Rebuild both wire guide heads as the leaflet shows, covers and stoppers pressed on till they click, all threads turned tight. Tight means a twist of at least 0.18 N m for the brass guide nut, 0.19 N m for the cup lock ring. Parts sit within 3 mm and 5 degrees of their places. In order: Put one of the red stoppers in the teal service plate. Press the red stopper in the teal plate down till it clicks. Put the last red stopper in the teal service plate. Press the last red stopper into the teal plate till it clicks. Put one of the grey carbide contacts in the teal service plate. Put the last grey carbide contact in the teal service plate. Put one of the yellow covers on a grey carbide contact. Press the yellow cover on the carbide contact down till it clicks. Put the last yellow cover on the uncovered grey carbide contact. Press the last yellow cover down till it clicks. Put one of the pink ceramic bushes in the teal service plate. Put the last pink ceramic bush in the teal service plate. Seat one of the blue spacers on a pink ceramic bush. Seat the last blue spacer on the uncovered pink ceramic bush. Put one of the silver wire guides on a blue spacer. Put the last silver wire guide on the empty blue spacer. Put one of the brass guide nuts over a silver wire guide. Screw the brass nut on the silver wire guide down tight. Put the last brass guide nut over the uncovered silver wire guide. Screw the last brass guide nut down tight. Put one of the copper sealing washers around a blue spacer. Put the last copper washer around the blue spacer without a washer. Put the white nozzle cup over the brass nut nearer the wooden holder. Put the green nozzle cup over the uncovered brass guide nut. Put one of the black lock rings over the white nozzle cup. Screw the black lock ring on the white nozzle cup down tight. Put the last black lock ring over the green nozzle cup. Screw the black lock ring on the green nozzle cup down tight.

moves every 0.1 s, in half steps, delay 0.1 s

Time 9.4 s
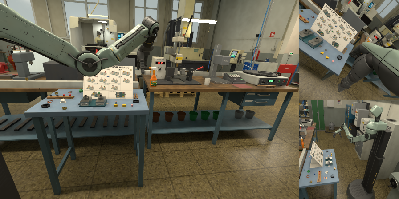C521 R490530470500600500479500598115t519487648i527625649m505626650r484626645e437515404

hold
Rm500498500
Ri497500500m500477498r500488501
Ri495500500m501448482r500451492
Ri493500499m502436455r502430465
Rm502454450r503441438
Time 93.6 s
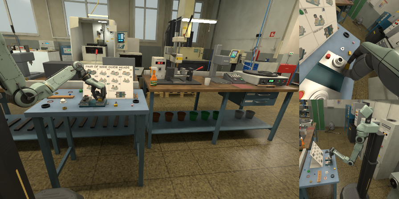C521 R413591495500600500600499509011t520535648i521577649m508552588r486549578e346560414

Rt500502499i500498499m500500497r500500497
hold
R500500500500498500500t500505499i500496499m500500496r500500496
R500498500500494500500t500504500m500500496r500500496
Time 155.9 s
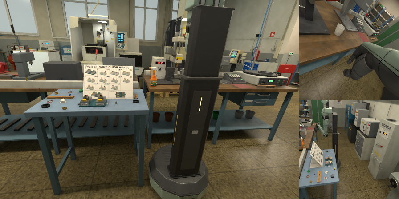C521 R660573616502600498575500566012t520534649i521578650m508552590r487548579e588562543

B500500500 E501500
E513499
E536499
E566497
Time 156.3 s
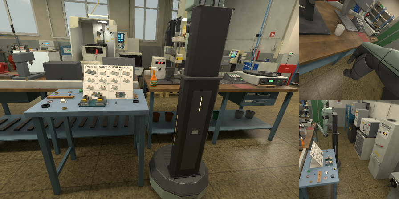C521 R660573616502600498575500566012t520534649i521578650m508552590r487548579e588562542

E595496
E621495
E642495
E656494
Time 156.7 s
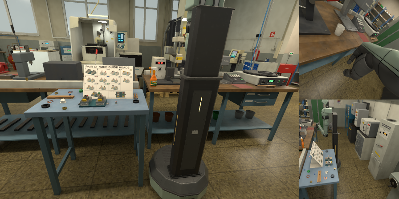C521 R660573616502600498575500566012t520534649i521578650m508552590r487548579e588562542

E662494
E659493
E650494
E633495
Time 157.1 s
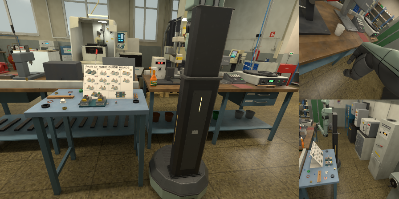C521 R660573616502600498575500566012t520534649i521578650m508552590r487548579e588562542

E609496
E580497
E547498
hold
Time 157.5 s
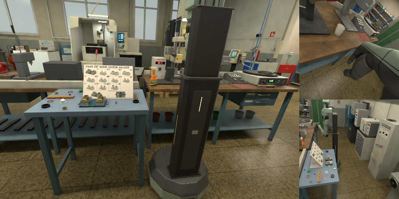C521 R660573616502600498575500566012t520534649i521578650m508552590r487548579e588562542

hold
hold
hold
hold
hold
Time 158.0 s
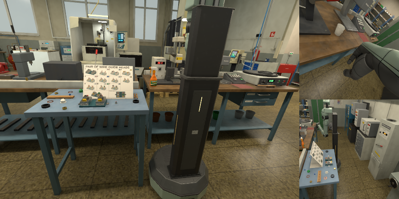C521 R660573616502600498575500566012t520534649i521578650m508552590r487548579e588562542

R496500500500496500500
R490500500500490500500
R482500500500484500500
R474498500500478500500
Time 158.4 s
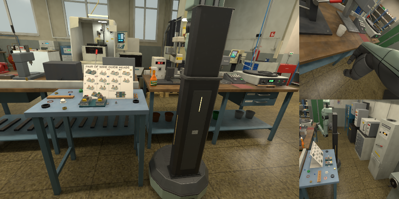C521 R659573616502600498572500570012t520534649i521578650m508552590r487548579e588562542

R466498500500470500500
R462500500498466500500
R460500498498464498500
R460500500500464500500
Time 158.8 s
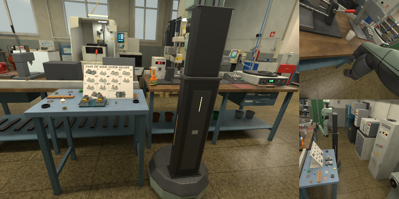C521 R651573616503600498554500584012t520534649i521578650m508552590r487548579e585562540

R460500500500464502500
R460498498500464500500
R460498500500464500500
R460500500500464500500
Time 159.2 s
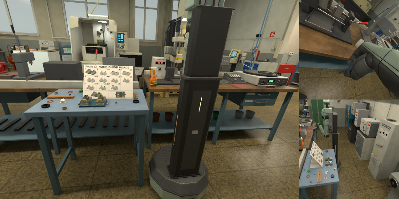C521 R642573616505600499528500596012t520534649i521578650m508552590r487548579e583562537

R460500500500464500500
R458500500500464500500
R456500500500466502500
R450498500500466502500
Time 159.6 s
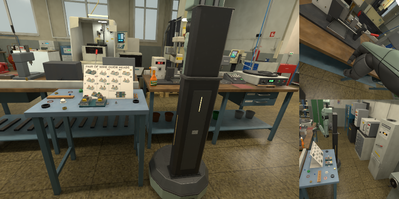C521 R633573616506600500501500600012t520534649i521578650m508552590r487548579e582562537

R440498501500464500500
R432498501500464500500
R424498501500464500500
R418498501500464500500
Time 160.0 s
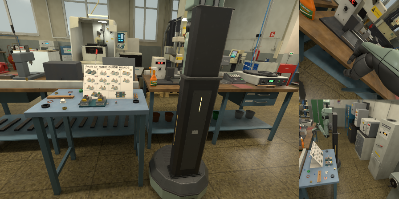C521 R619572616506600502474500596012t520534649i521578650m508552590r487548579e581562535

R410498499500464502500
R404498501500464502500
R400498501500464502500
R398498501500464502500
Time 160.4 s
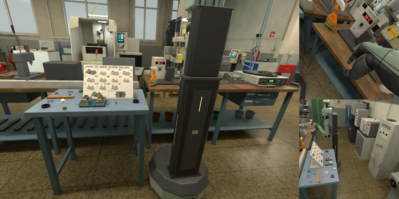C521 R599572617507600503448501585012t520534649i521578650m508552590r487548579e579562530

R398498501500464502500
R398498501500466502500
R396500499500466502500
R396502497502468504500
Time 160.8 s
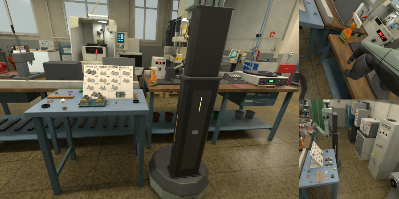C521 R576571617506600505427501568012t520534649i521578650m508552590r487548579e581562528

R398506495500472504500
R398508491500474504500
R398510489500476504500
R398512489500478504500
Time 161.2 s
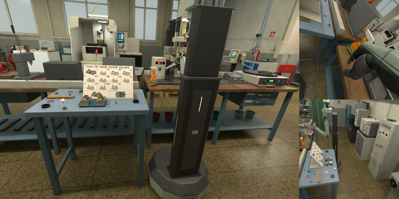C521 R553573615505600506414501551012t520534649i521578650m508552590r487548579e584562529

R398514487498480504500
R396516487498482504500
R394518485500480504500
R394518485500480504500
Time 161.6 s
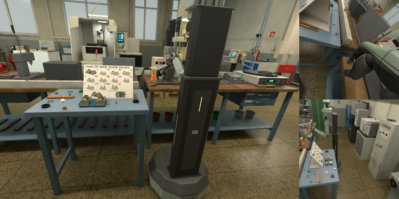C521 R534576612504600505408501538012t520534649i521578650m508552590r487548579e586562533

R394516485498482504500
R392516485498480504500
R392516485498480504500
R394516485498478504500
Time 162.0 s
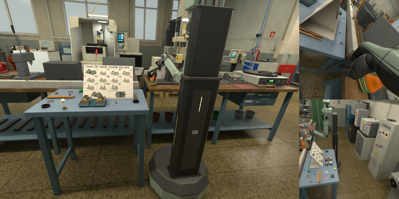C521 R507580608502600505402501521012t520534649i521578650m508552590r487548579e582562541

R394516485498478504500
R392516485498476502500
R392516487498476502500
R394516487498474504500
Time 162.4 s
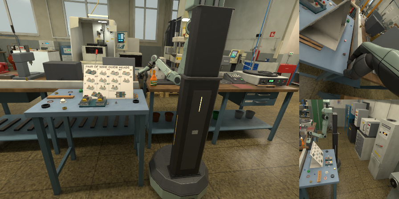C521 R484584605502600504400501503012t520534649i521578650m508552590r487548579e572561551

R394516485498474504500
R392516483498474502500
R392516483498476502500
R394514485498478502500
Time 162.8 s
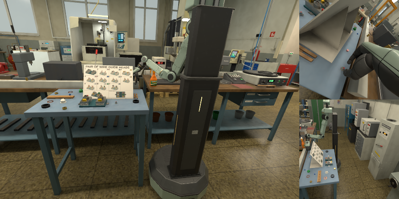C521 R463587601501600502401501485012t520534649i521578650m508552590r487548579e557556560

R394514483498482502500
R394514481498486502500
R408518481
R426522483500498504500
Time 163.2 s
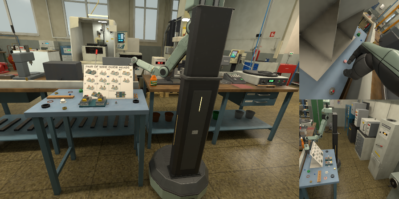C521 R437591597501600500405501470012t520534649i521578650m508552590r487548580e539548566

R454526488
R482524496500502502500
R496516500
R500506502
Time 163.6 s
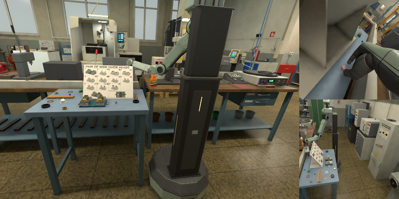C521 R429597594501600500405501470012t520534649i521578650m508552590r487548580e532543567

hold
hold
hold
R500510498
R500520494t500502500i500497500
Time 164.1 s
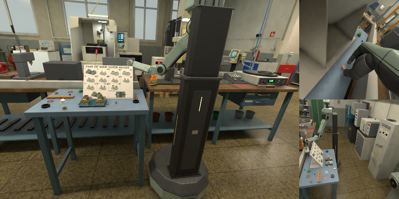C521 R429597595500600500405500470012t520534649i521578650m508552590r487548580e532543567

R502522492t500503499i500496499
R502520494t500507498i501492498m500500497r500500497
R502512496t499500500i500498500m500501500r500500501
Rt500502500i501497500m500500499r500500499
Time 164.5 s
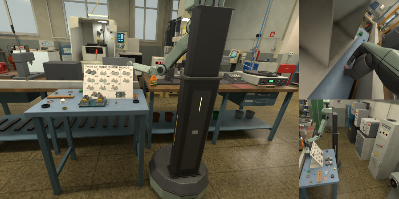C521 R429602593500600500405500470006t520538648i521574650m508552589r487548579e532544566

Rt500503499i500496499m500500497r500501497
Rt500499500i500499500m500500501r500500501
Ri500502501
Rt500501500i500499500m500500502r500500502
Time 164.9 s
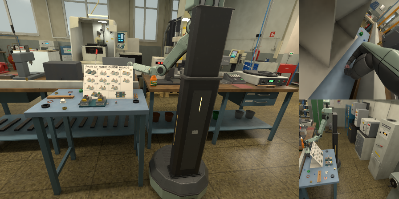C521 R430602593500600500405500470003t520539648i521571649m508552587r487549577e533544566

Rt501505499i501495498m500500496r500500497
hold
Rt500499501i500501501m500500502r500500501
Rt500502500i500499500m500500502r500500501
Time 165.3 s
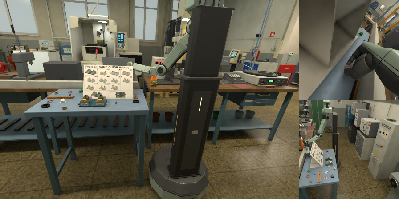C521 R430602593500600500405500470003t520539648i522570649m508553586r487549577e533544566

Rt500504499i500496499m500500498r500501498
Rt500506499i500494499r500500496
Rt500505499m500500496
Ri501495499m500500496r500500497
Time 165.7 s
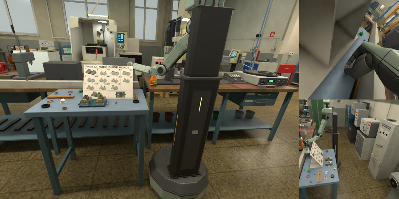C521 R430602593500600500405500470002t520540648i521570650m508553585r487549576e533544566

Rt501506499i501494498m500500496r500500497
Rm500500496r500501497
R500498500m500500497r500501497
R500490500
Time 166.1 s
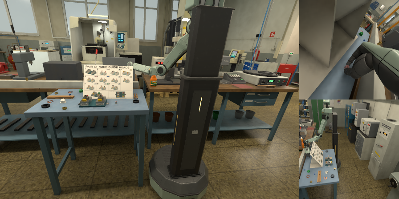C521 R429602593500600500405500470002t520540649i522569650m508553580r487549572e533544566

R500476500
R498454500498498500500
R496436502496498498500
R486426504490500496500
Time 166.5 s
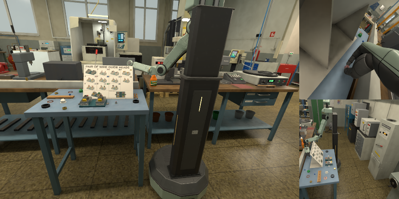C521 R429597593500600500405500470002t520540649i522569650m508553579r487550570e532544566

R478424504486500496500
R472416498484502494500
R470408488484506494500
R470402480486508496500
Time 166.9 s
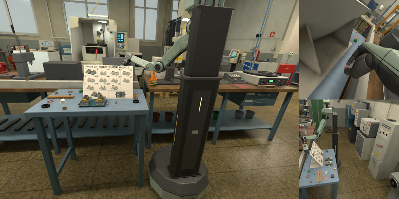C521 R425579593503600490404500470002t520540649i522569650m508553579r487550570e525537571

R472402474488510496500
R474402472490512496500
R474406470490514498500
R472406468490514498500
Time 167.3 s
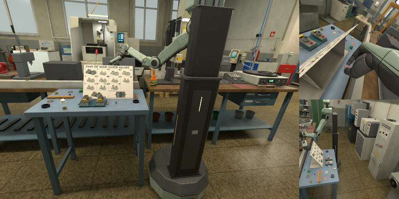C521 R420560588504598482403500477002t520540649i522569650m508553579r487550570e517529573

R474406466490512498500
R476412460492512500500
R478422452494512500500
R479444444498508498500
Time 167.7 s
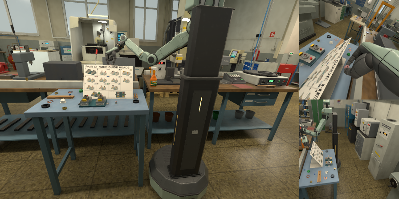C521 R414540581503597475401500487002t520540649i522569650m508553579r487550570e510523571

R481472434500506500500
R477506422502504500500
R471534416504504500500
R469550414506502502500
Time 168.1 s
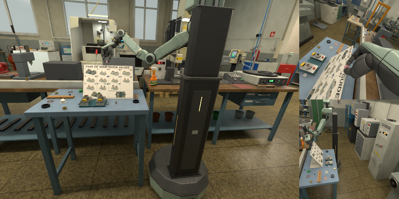C521 R408531565502596474400500494002t520540649i522569650m508553579r487550570e506521564

R471558416506502502500
R471560420506502500500
R469560422506504502500
R469564422506504502500
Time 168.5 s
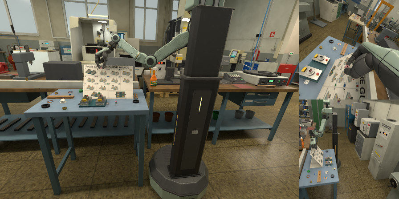C521 R401543547502598478400501495002t520540649i522569650m508553579r487550570e506525552

R471564420506502502500
R471562420506502502500
R471562422506504502500
R469562422506502502500
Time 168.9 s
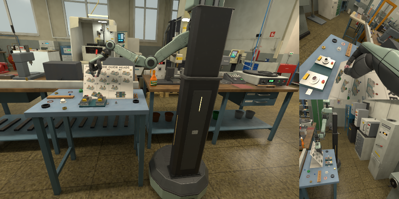C521 R395555531501598482400501497002t520540649i522569650m508553579r487550570e506526542

R469562422506502502500
R469562424506504502500
R471558428506504504500
R477554438506502504500
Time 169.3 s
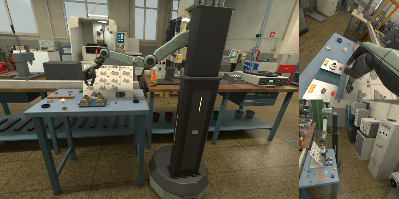C521 R388571512501599487400501500002t520540649i522569650m508553579r487550570e502521532

R484548454
R490536476502500502500
R496524494
R500512500
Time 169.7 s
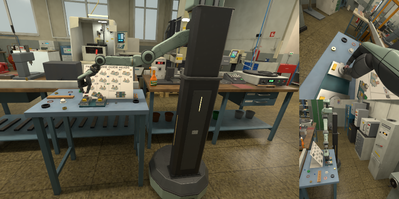C521 R384581502501599490400501500002t520540649i522569650m508553579r487550570e498514525

hold
R500500500
hold
hold
